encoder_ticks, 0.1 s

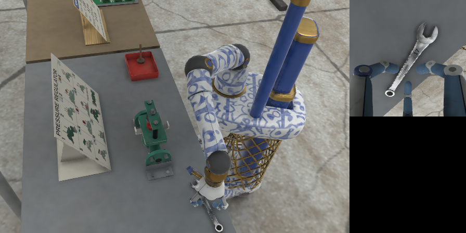R joints -55 64 56 74 -52 68 -97, 109 569 22, -1 1 -100, -86 -52 1, 40, tips 0 -29 133, 24 14 132, -24 14 133. Torso joints 528. Base. Camera 221 1095 1063, 4 -65 -76, -99 -14 7
1421,2772,2687,2895,1451,2823,945,40,0,-29,133,24,14,132,-24,14,133,528,0,0,2048

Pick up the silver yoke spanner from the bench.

1422,2775,2684,2898,1449,2818,946,40,0,-29,133,25,14,132,-25,14,132,528,0,0,2048
